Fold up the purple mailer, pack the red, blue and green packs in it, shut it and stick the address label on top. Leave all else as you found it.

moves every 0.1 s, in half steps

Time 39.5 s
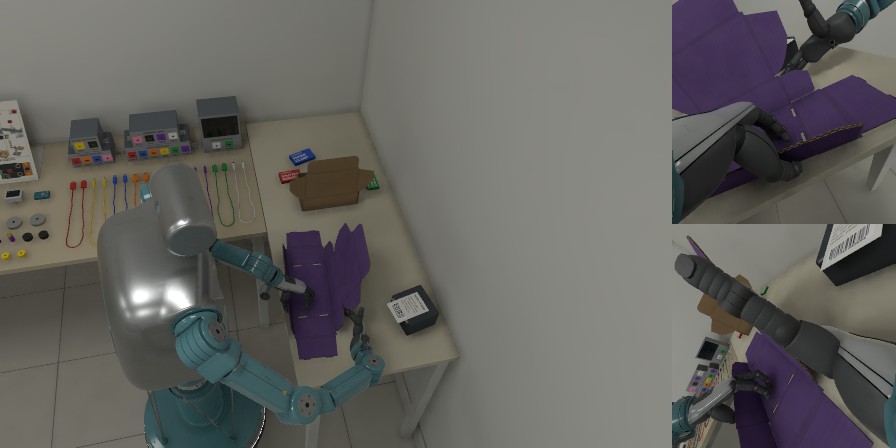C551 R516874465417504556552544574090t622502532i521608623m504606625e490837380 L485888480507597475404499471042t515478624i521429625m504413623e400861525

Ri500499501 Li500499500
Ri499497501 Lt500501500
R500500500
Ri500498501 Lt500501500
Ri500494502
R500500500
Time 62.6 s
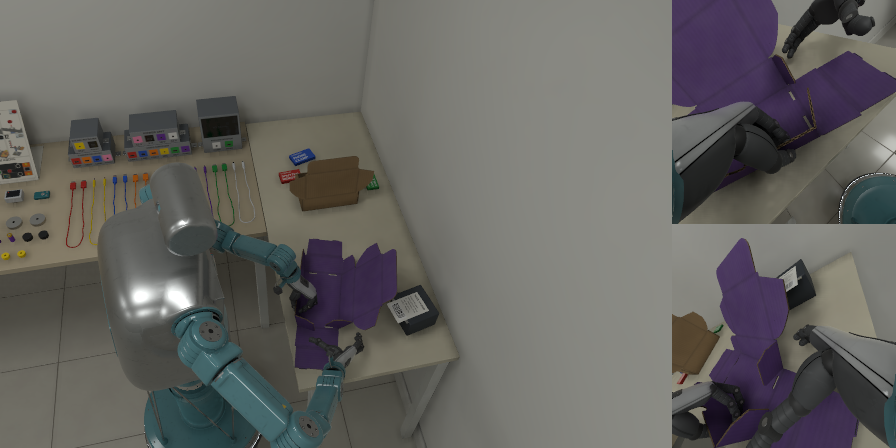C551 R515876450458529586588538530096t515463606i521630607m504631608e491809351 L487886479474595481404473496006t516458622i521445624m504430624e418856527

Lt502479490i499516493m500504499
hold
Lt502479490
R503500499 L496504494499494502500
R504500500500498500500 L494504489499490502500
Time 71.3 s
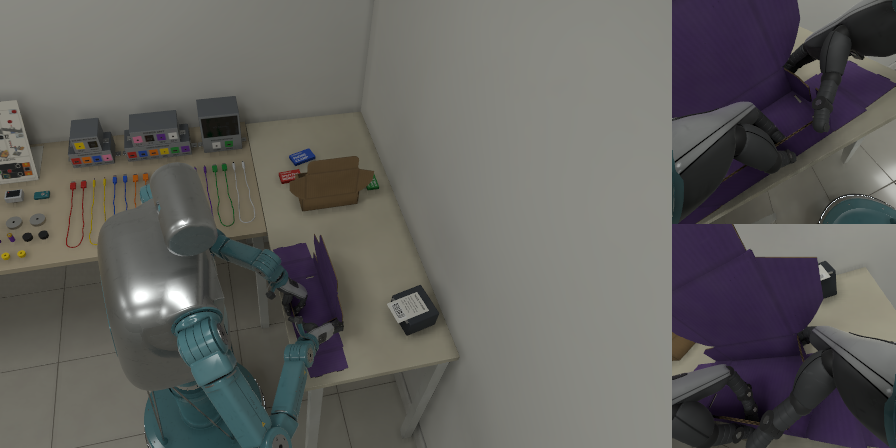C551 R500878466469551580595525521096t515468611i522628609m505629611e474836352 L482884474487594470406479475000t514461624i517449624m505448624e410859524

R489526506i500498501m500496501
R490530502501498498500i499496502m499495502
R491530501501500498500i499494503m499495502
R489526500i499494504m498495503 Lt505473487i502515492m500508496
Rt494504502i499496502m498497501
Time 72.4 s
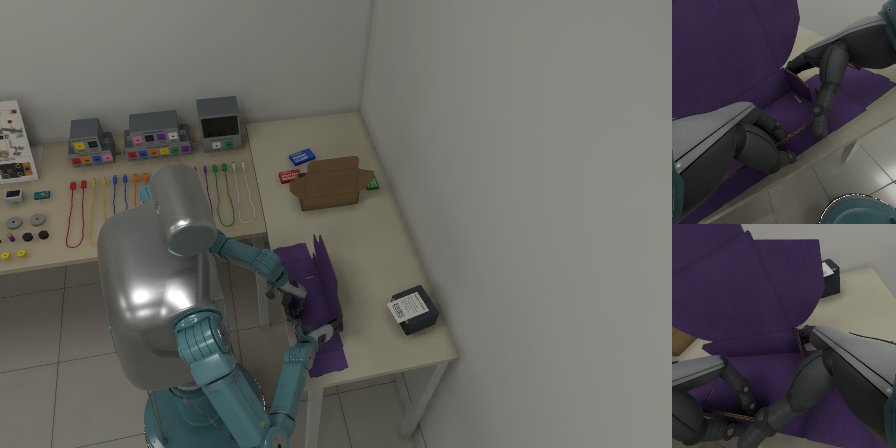C551 R500881466469551580595523522096t524467610i523628608m506629610e473838353 L482884474487594470406479474000t514462624i523448624m504448625e410859524

Rt492509505 Lt501502500i501500499m500499500
Lt501501499i501498499m500498499
Lt501502499i501496500m500495500
Rt491507504i499494503 Lt501508500i500489502m500488501
Lt501515500i499484502m500484501
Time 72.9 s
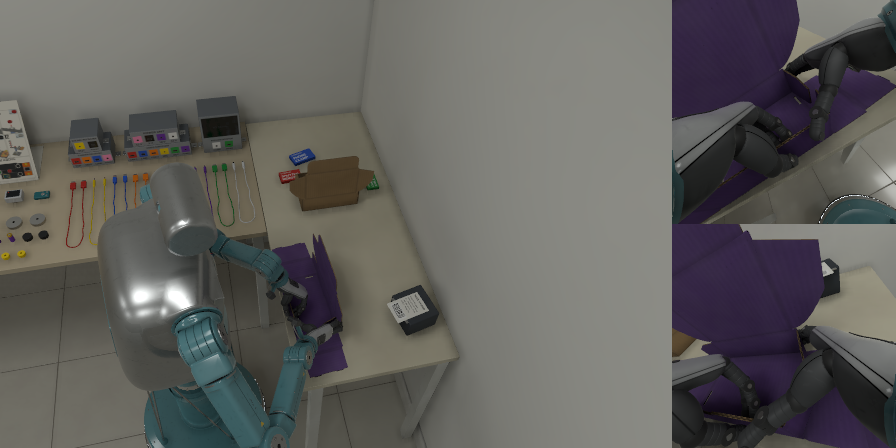C551 R499881466469551580595523522096t524468611i522627609m506628611e472838353 L482884473487594470406479475009t515468624i525444624m504443624e410859524

Rt491506504 Lt500518501i498480502m500486501
Lt500511500m500487500
Li497491500
hold
hold
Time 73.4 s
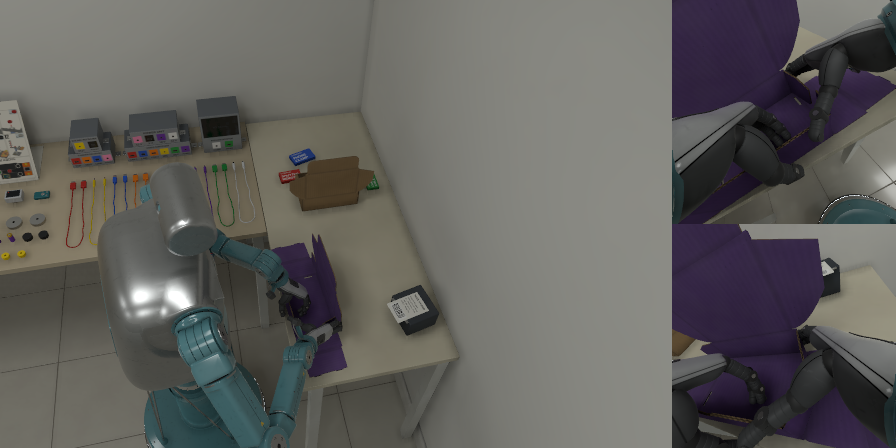C551 R499881467469551580595523522096t524469611i523626610m506627611e472838354 L482884474487594470406479475044t515483624i522424625m504424625e410859524

hold
hold
Lt500499500
L500486500
Rt491505503 L498464499e523490512
Ri498497503 L497440503e541480528
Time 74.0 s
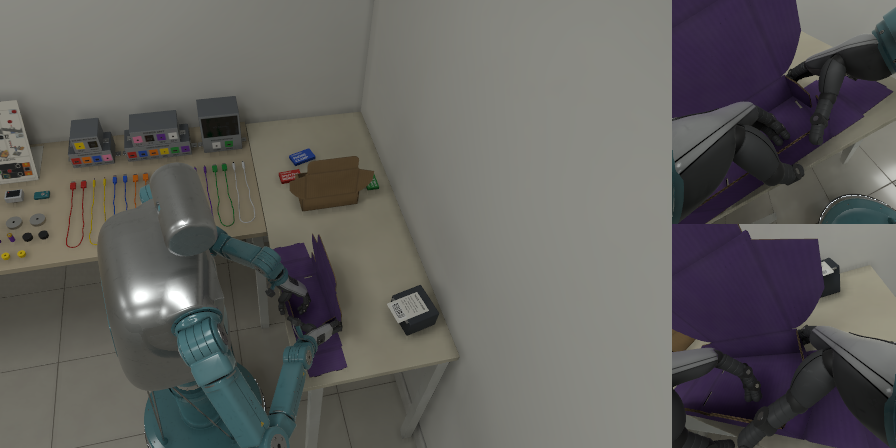C551 R499881467469551580595523522096t524469611i523626610m506627611e472838354 L482879473488594470406479474044t515483624i521424625m504424625e412858525

Rm498497501 L494426510e550468540
L494420524500500496500e540468545
Ri499496502 L498420540496500488500e517476544
Rt491504502m499498501 L506430563493498480500e484484554
Ri499497502 L514440582490498472500e457486567
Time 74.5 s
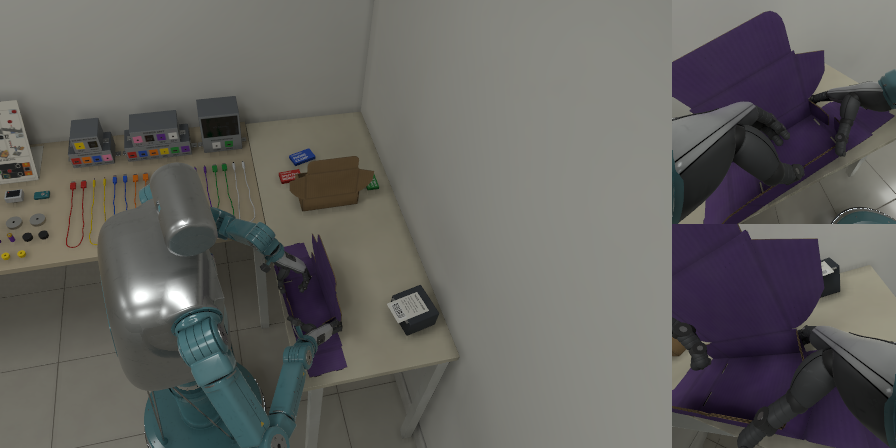C551 R499881467469551580595523522096t524468611i522626610m506627611e472838354 L483860484498594466404489474043t515482624i521424625m504424625e418852536

Rt491504502 L519446595489498465500e435488573
Ri499497502 L519446601487498462500e421492565
L510448597483492467500
L500454589477486477500
L489466578468480489500
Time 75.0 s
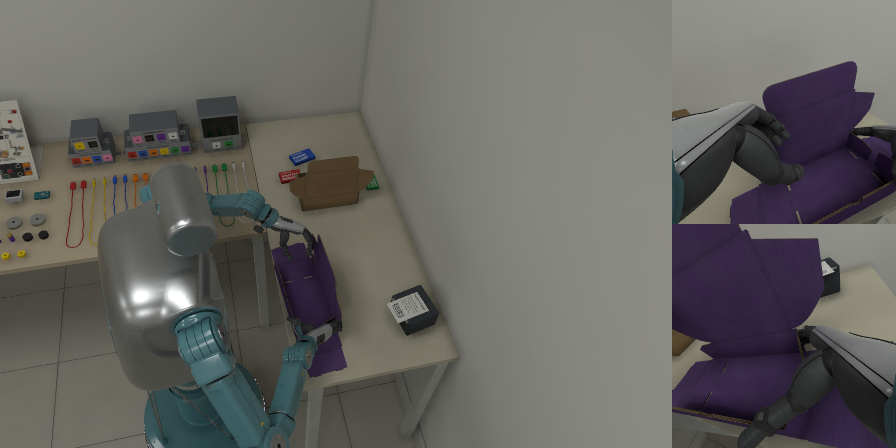C551 R499881467469551580595523522096t524467610i522627609m506628611e472838354 L486846508525585453406510467043t515482624i521424625m504424625e399849552

Rt492506504i499496503 L483478571460474498500
R496518498499500497500 L482498570458476496500
L488520575462486487500
L497544581467494475500
L506564585469496470500
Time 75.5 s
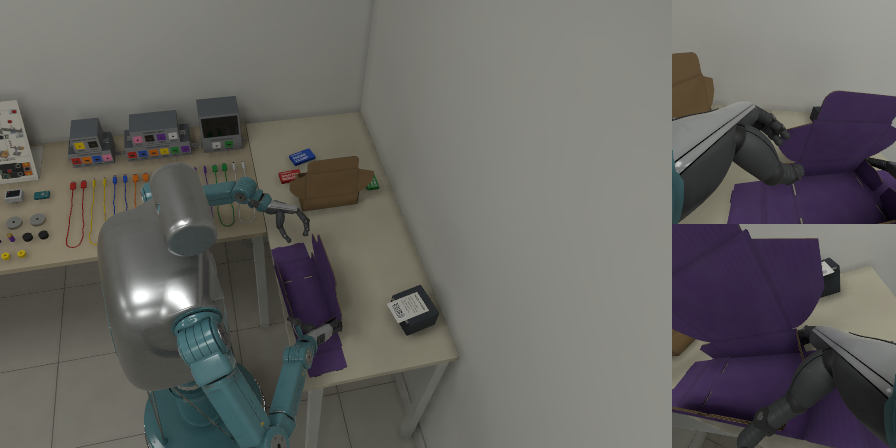C551 R499881467469551580595523522096t525468611i522627610m506627611e472838354 L483849526541561432412506453043t515482624i521424625m504424625e376847554

L512578576471496471500e447492491
L517584563472498473500e485506485
Rt491505503i499496502 L524590540475500483500e519528471
Rm498498501 L531594519476502494500
Rt491504503 L535596499477506503500
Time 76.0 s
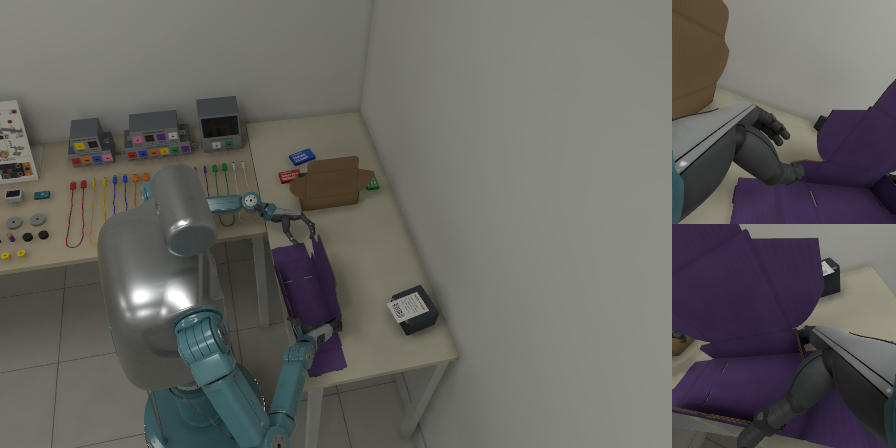C551 R499881467469551580595523522096t524468611i522626610m506627611e472838354 L488869537548538421413508451043t515482624i521424625m504424625e374850549

Rt491505503 L537598489476506505500
L529576488483506504500
L514538493
L503510499499500502500
Rt491506504 L499502502
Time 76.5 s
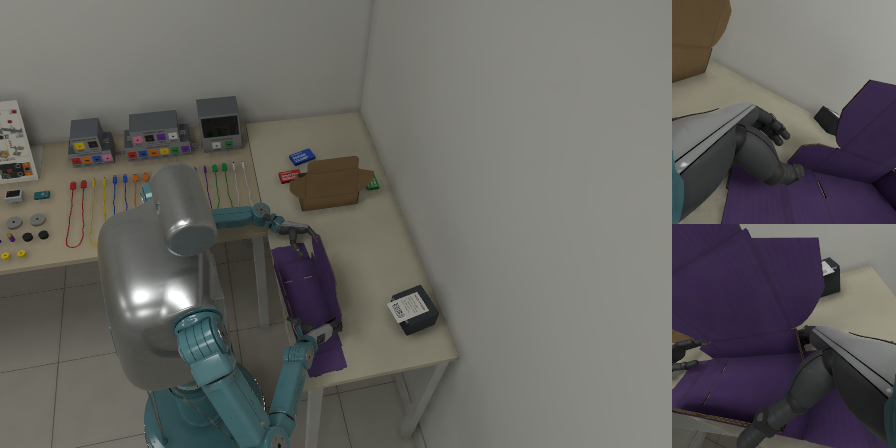C551 R499881467469551580595523522096t524467610i522626610m505627611e472839354 L494884535544529415411500454043t515482624i521424625m504424625e385856541

Rm499497501
hold
L500500494
L501500472
L499500450500498500500
L490500442500496500500
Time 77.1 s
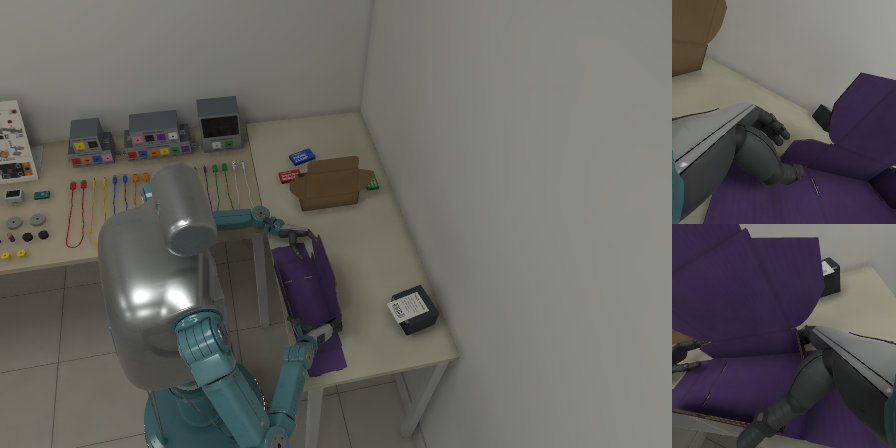C551 R499881467469551580595523522096t524467610i522626610m505627611e472839354 L494884530545529416412500453043t515482624i521424625m504424625e383857539

L477500445500496500500
L471498451500496500500
L471498455500496500500
L484498454498496499500
L499500450498496499500
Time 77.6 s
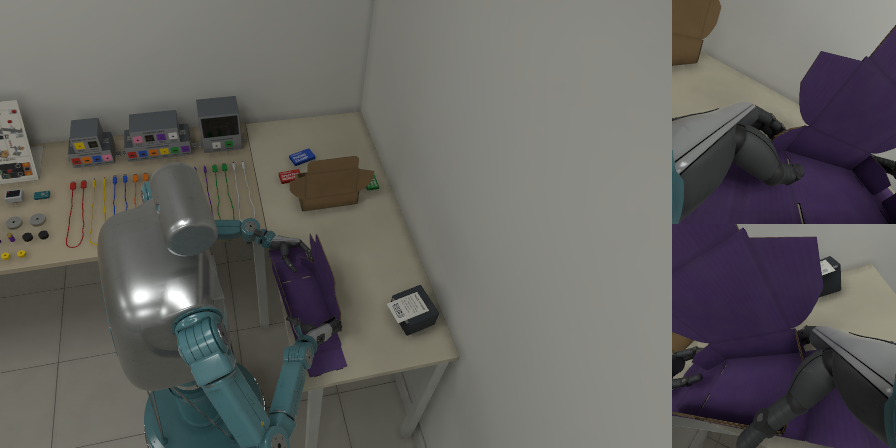C551 R499881467468551580595524522096t524467610i522625610m505627611e473838354 L488883518549529418414500449045t515482624i521422625m504423625e374858534

L512500444i500502500
L517500442499498502500i500503500
Rt491507504 L520500441i500507500
Ri500499501 L515500448500500500500i500509499e513506490
Rm500501500 L497498497500502500500i500505500e496494514
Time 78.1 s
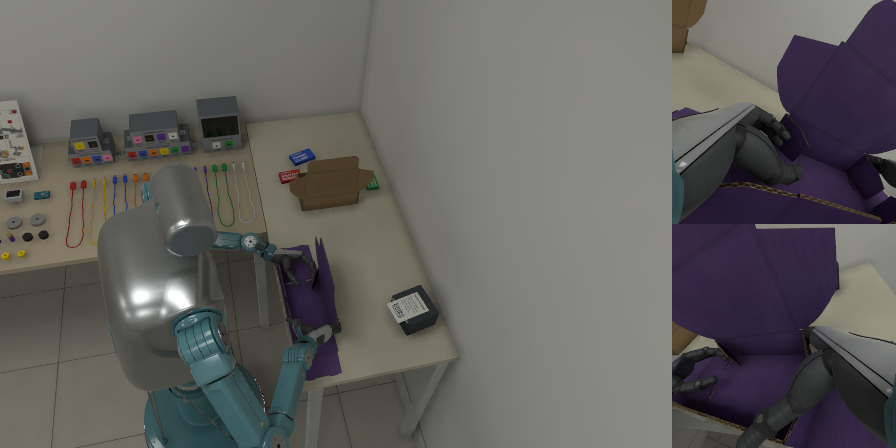C551 R499882466468551580595525522096t524465609i521625611m504625612e472838353 L491883505551529419416500446043t515482624i521426625m504424625e375860530

L472500541500504500500
L461502564
L457502567500504500500i501498500
L456504569500504500500i500497500
L453504571500506500500i500497500
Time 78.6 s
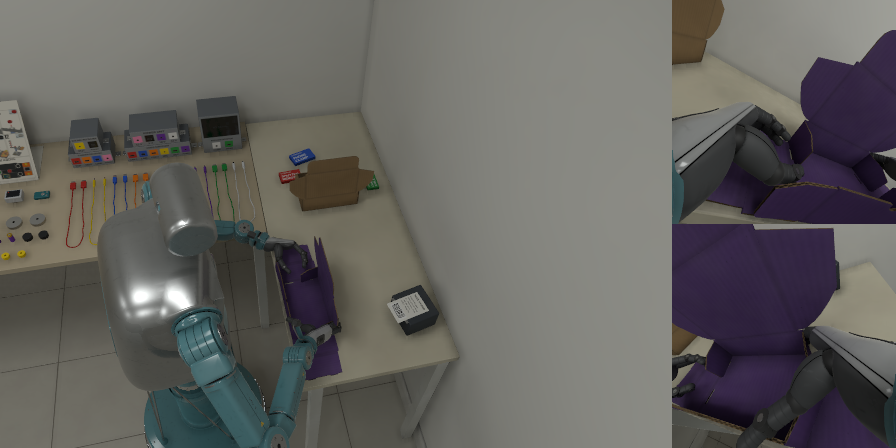C551 R499882466468551580594525522096t524466609i521625611m504626612e472838354 L482883519548529418414500449042t515482624i521426625m504424625e368856536

L446508567500514500500
L442510556500522500500i500499500
L438506524500518500500
L439504490500512500500
L462504461
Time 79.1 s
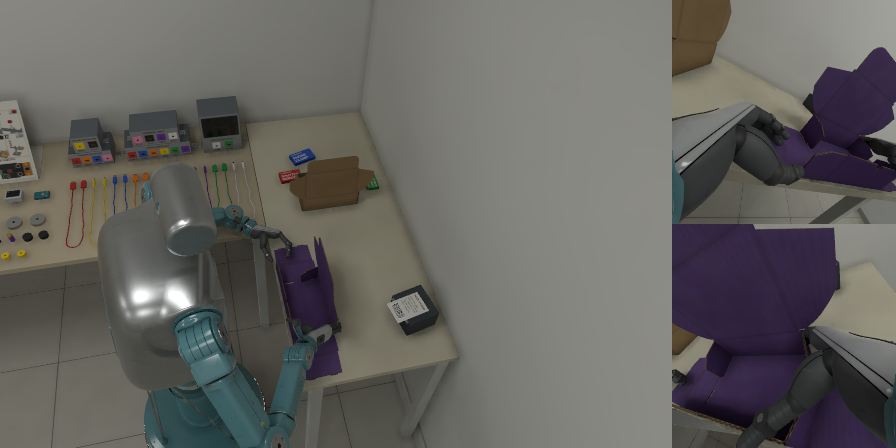C551 R498881466468551580594525522096t524466609i521625611m504626612e472838353 L466884528537529412408500461043t515482624i521424625m504424625e361852538

L495504450500504500500
L525502456
L545502469500504500500
L558502481500504500500
L560500486500506500500
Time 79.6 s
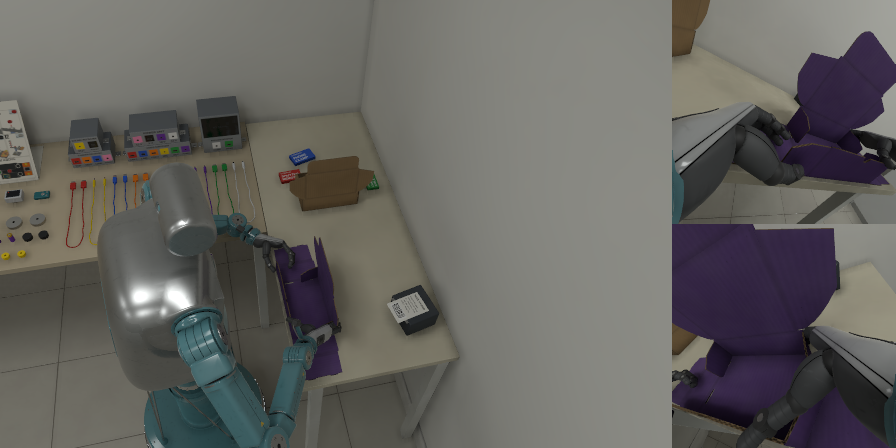C551 R498882466468551580594525522096t524466609i521625611m504626612e472838354 L472885518534529411407500464043t515482624i521424625m504424625e366854537

L551500476500506500500
L539500462500508500500
L530500449500508500500e532506502
L526498444500510500500e526506500
L517500438499510502500t502499501
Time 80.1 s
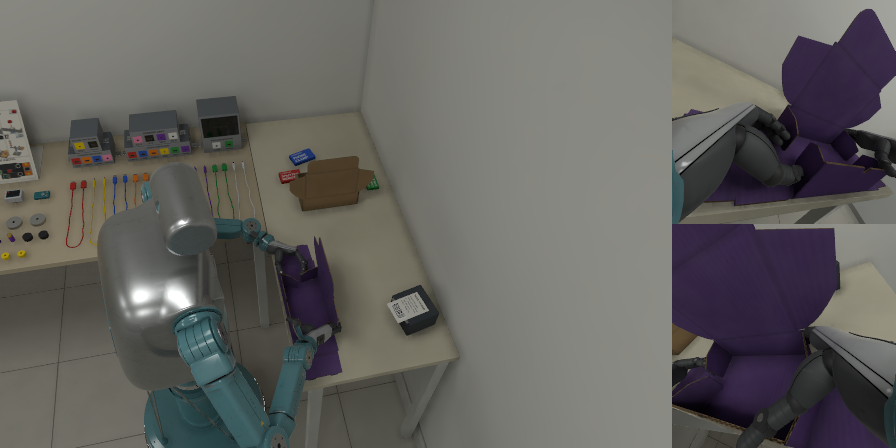C551 R498882467468551580594525522096t524466609i521625611m504626612e472838354 L482885509527529408404500471043t514482624i521424625m504424625e376857538

L509500452500508500500
L496498500500496500500
L486498544500486500500
L483498567500480500500t501503500
L485498572500478500500
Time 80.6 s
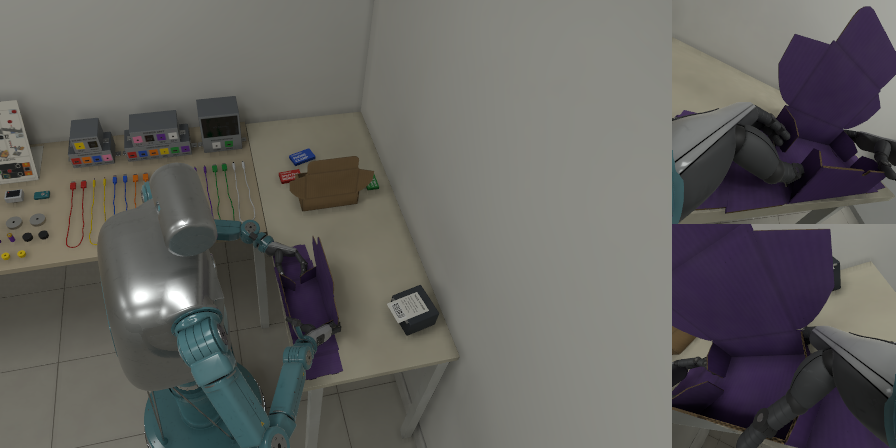C551 R498882467468551580594525522096t524466609i521624611m504626612e473838354 L481884509530529409405500468042t515481625i521424625m504424625e373856537

Rt491506504 L488494582503470499500
L489492589507462499500t499500500
R502512501 L492490596510456498500
R504512502 L495488602512452496500
R506512500 L497488607512448496500
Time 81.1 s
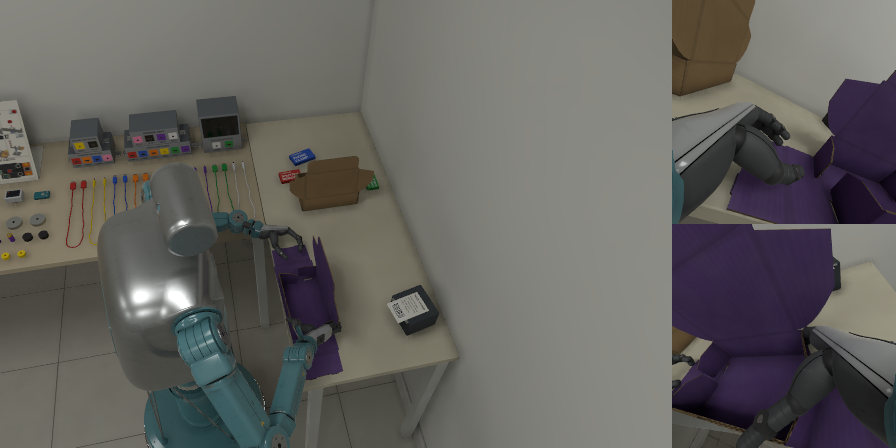C551 R499882467468551580594525522096t524465609i521624611m504626612e473838354 L479882535561534428422505437044t515483625i521424625m504424625e364854536

R506512500 L497490607512448498500
L498490603512450498500e490498494
Rt491506504 L500488593510454496500e507522451
R504512500 L500494556506470496500
L500502522
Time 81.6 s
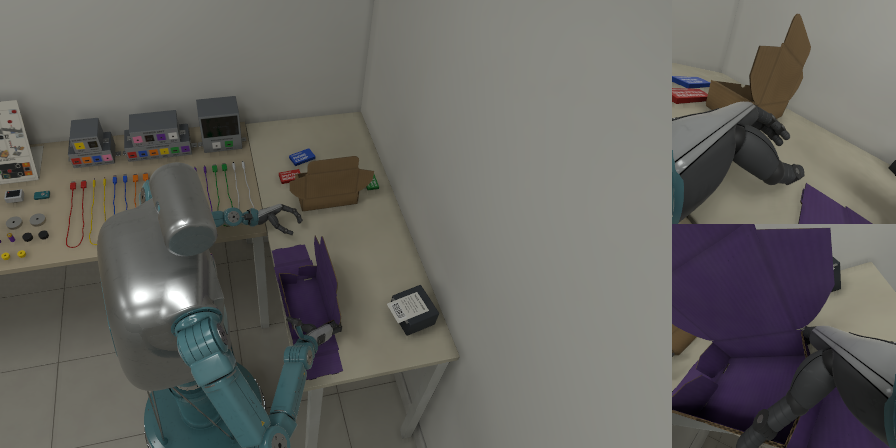C551 R499882467468551580594525522096t524465609i521624611m504626612e473838354 L479879560584537460453514413044t515483625i521424625m504424625e362855531

hold
hold
hold
hold
L508486460505520509500t500496499i500503500m500502500
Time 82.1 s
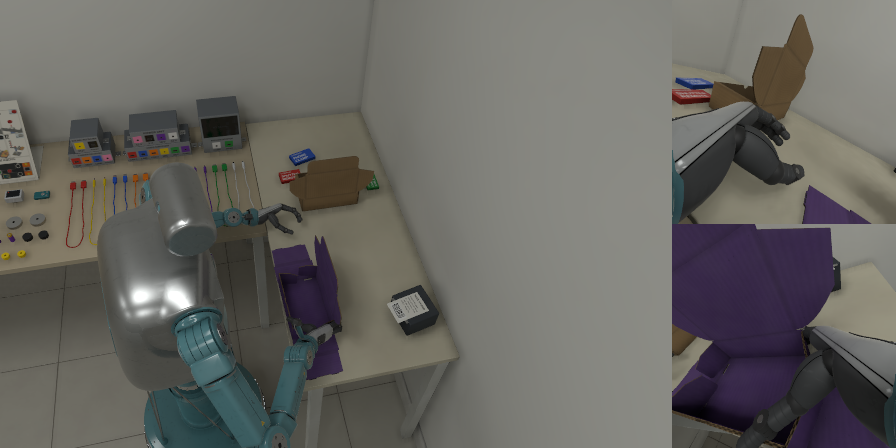C551 R499882467468551580594525522096t524465609i521624611m504626612e473838354 L479879559584537460453514413044t515483625i521424625m504424625e362855530

L514470419508542516500t500494499i500505500m500504500
L516464398509552521500t500495500m500504500
L515466396509554521500t500496500i500504500m500504500
L512468392509554521500t500499500i500501500m499500500
L508470391510552522500t501492499i500506499m500502500
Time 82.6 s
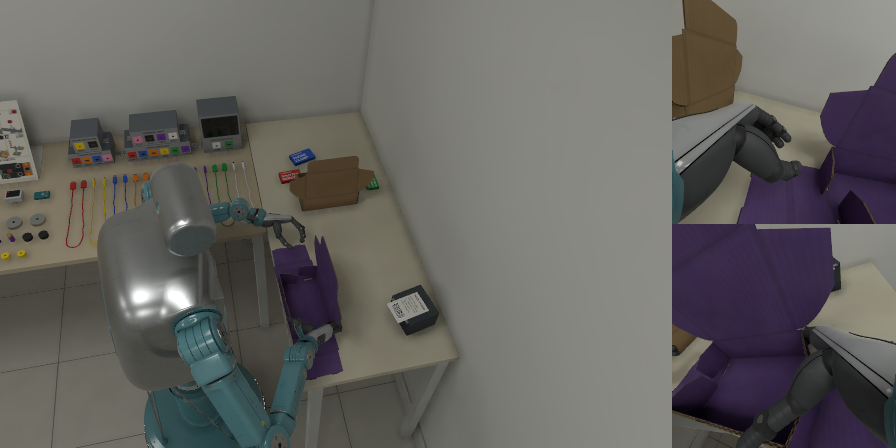C551 R499882467468551580594525522096t524465609i521624611m504626612e473838354 L482872535555553435420509440033t515477624i521430625m504429625e365854537

L501474392518546525500t500501500i500501500m500499500
L496478394529540525500t500494499i500505499m500503500
L491484392535536525500t499502501i500498501m500501501
L488488389537532526500t500497500i500501500m500501500
L488492389538522522500t500503501i500498501m500501500
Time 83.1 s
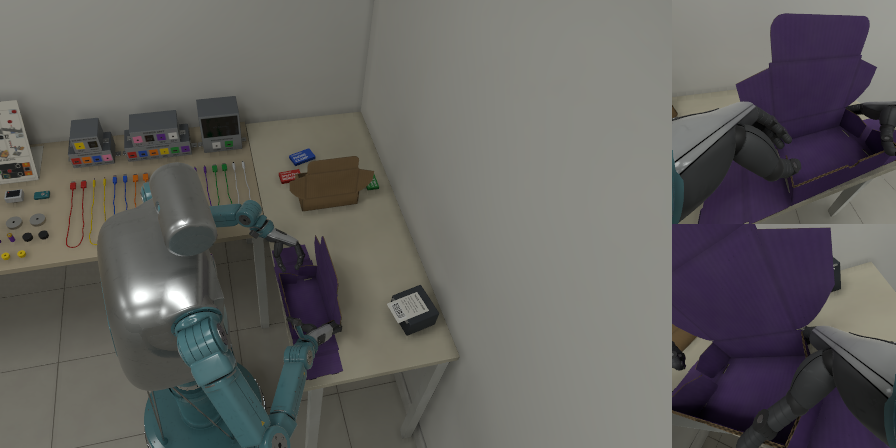C551 R499882467468551580594525522096t524465609i521624611m504626612e473838354 L478867504514579441403498474027t515473624i521432625m504430625e380855542

L490492388542512519500
L493494387543502516500
L498498391543496511500t500501500i500499500
L498514415534496507500
L500532442524498506500e543502470
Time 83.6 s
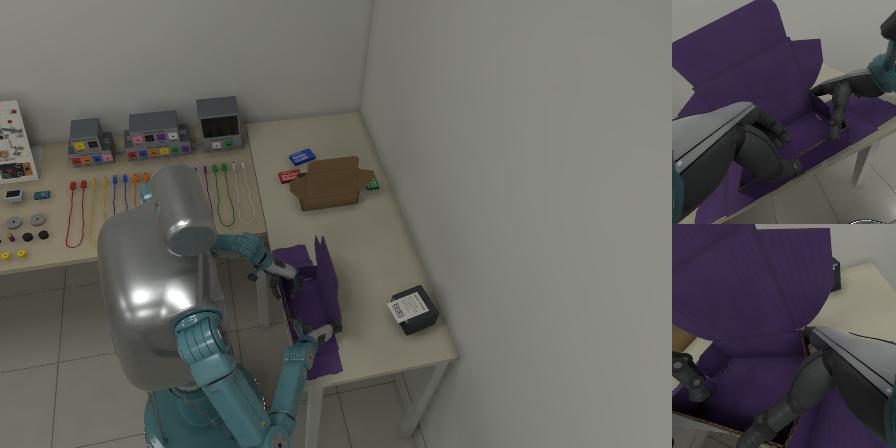C551 R499882467468551580594525522096t524465609i521624611m504626612e473838354 L477868480505595469404496473030t515476625i521431626m504431625e401861525

L502550468512498503500e513498501
L504560484e486502503
L502566490e467508491
L504562491e468506489
L502538494
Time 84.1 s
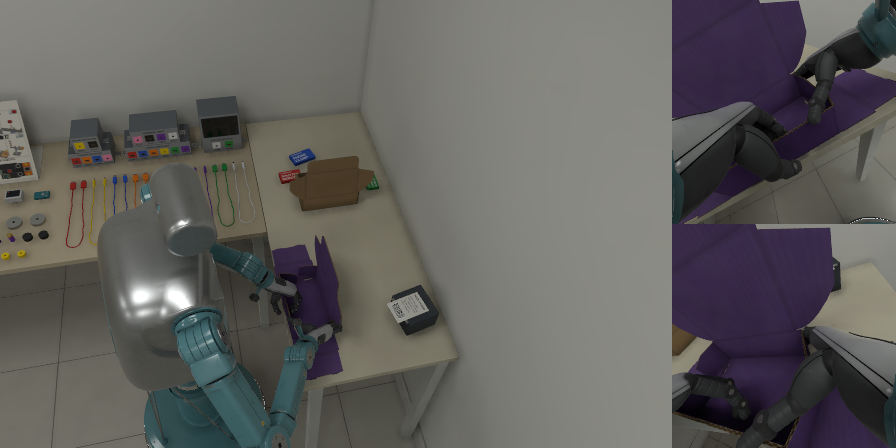C551 R499881467468551580594525522096t524465609i521624611m504626612e473838354 L477883474504597474404497472030t515476624i521431626m504431625e399862524

L501514498
hold
hold
L502500501498500506500t500497500i500504500m500502500
L502500501496500509500t500495500i500506500m500505500
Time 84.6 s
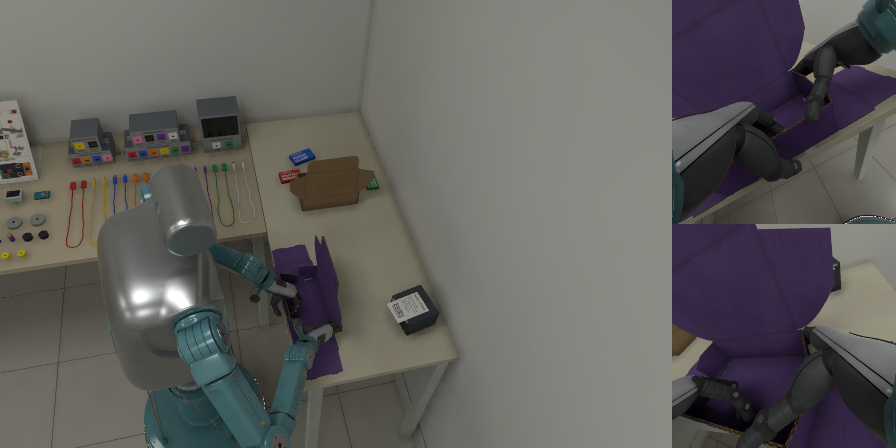C551 R499882467468551580594525522096t524465609i521624611m504626612e473838354 L477884474503596474404495472029t515475624i521431626m504431625e398862523

L504500502497500512500t500495500i500506500
L502500501497500512500t500495500i500506500m500505500
L502500501498500510500t500496500i500506500m500505500
L504500502498500510500t500496500i500506500m500505500
Lt500496500i500507500m500505500
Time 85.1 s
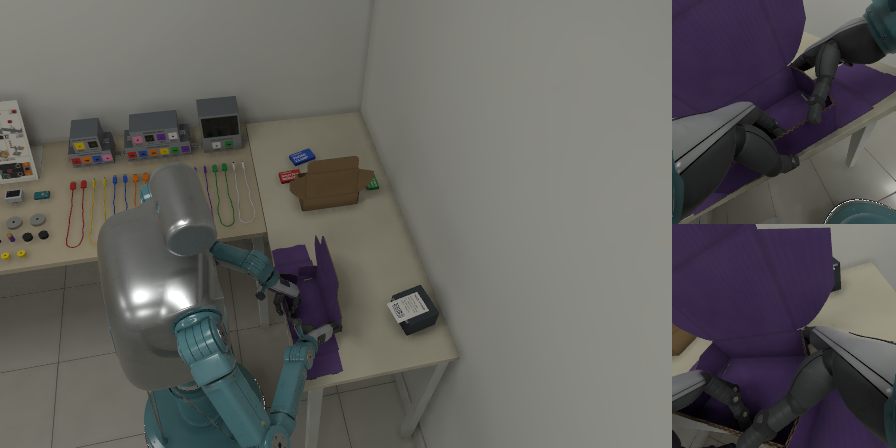C551 R499882467468551580594525522096t524465609i521624611m504626612e473838354 L477884474493596471405485473012t515468624i521442626m504440625e402862522

Lt500495500i500507500m500505500
Lt500495500i500504500m500505500
Lt500495500i500501499m500505500
L498502499t500495500m500500499
Lt500495500
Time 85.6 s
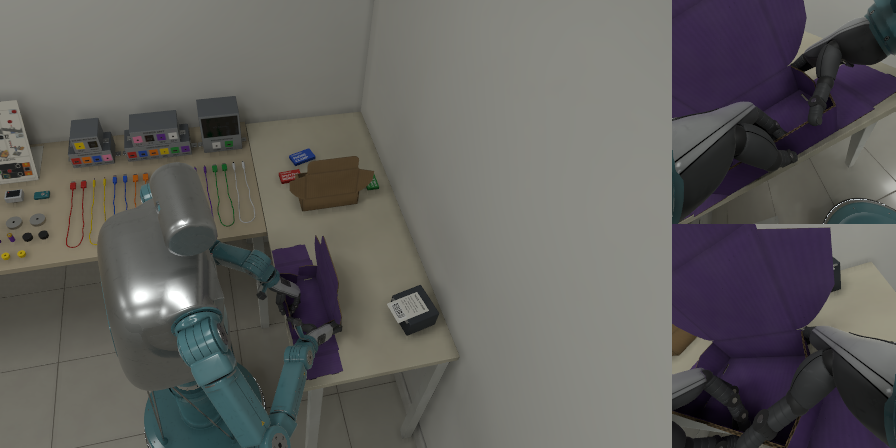C551 R499882467468551580594525522096t524465609i521624611m504626612e473838354 L478884474493596471405485472003t516461625i521444626m504443626e402861522

R501504498 Lt500498499i500503499m500502499
R501496498 Lt500494498i499508498m500505499
R500492500 Lt501485493i499514495m500509497
R501490498 L500500500t503475488i498519492m501510496
R505490498 L506500502t503474487i499518492m501509496
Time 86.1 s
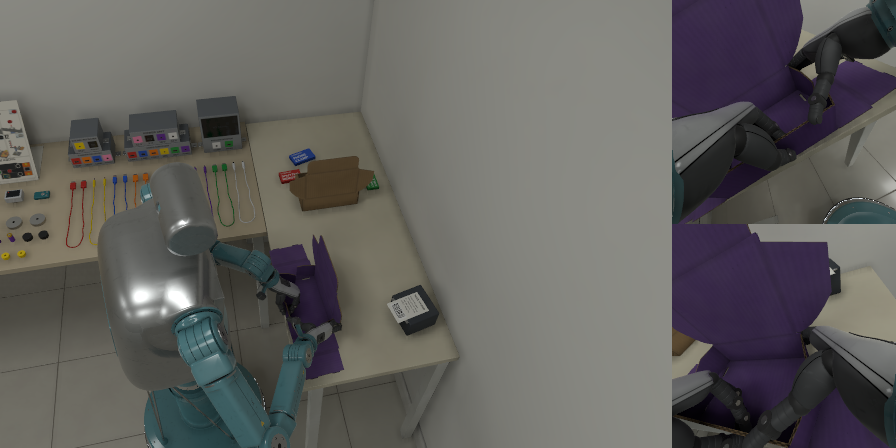C551 R499879467469552580595524522096t518468611i521624611m504626612e473838354 L477884474493595471405484473000t515459624i517446625m504446625e402862522

R509492499500500500500 L513500505500502500500t503474487i500518492
R512496503 L519500506
R512498503i501500500 L521500507
R512498503500500500500 L519500506
R513496501499500502500 L517500505
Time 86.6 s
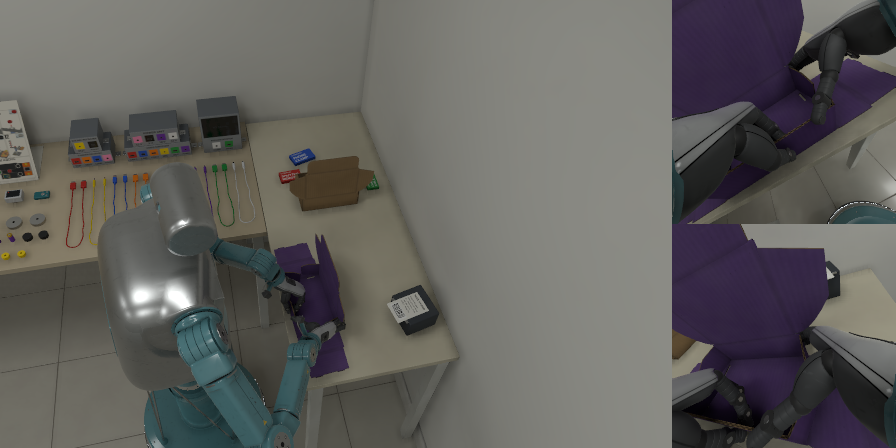C551 R502878467468551580595525521096t515471613i521625611m504626612e475837354 L482884476492596471405485474000t515459624i519447625m505446625e405861522

R512496503 L517500505500502500500
R510498502499500502500t500497497i500501500 L517500505
Rt500497498 L512500503
Rt500497498m500500501
hold
Ri500498502
Ri500497502
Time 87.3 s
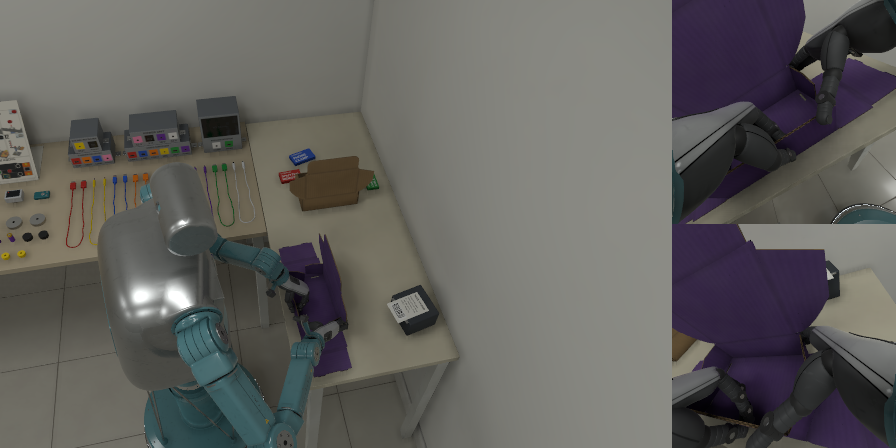C551 R504878467468551580594526521096t515468610i521628610m504627612e477836355 L484884477492596472405485474000t515459624i519447625m505446625e407860522

R497500501500498500500m499498501
R495500502500496500500i500496502
R492502503500496500500
R490506504500496500500i500496502
R490510504m500498501
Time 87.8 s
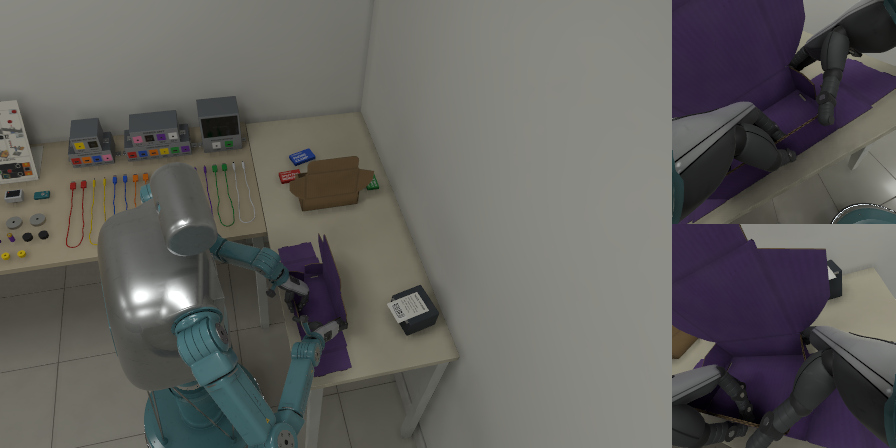C551 R503878467467551579594525523096t515468610i521626610m504627612e477835355 L484884477492596472405484474000t515460624i519448625m505447625e407860522

R490516504501498498500i500496503
R490522502502498496500m500497501
R490528502502498496500i500495504
R490528502
Rt495502502
